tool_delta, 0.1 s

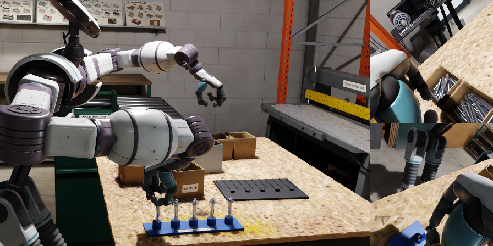R -55 533 1327, 0 100 0, -68 0 74, 0, tips 24 43 133, 27 71 136, 9 55 86. L 130 393 2149, 0 100 0, -100 0 0, 8, tips 24 -38 133, 26 -79 136, 9 -54 93. Base. Camera 615, 1 21 98, 100 -4 0

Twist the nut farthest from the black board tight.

R496498500500500507501t500506498i501494498m500500496 L500500500500500500499t500500500m500500500 B500500500
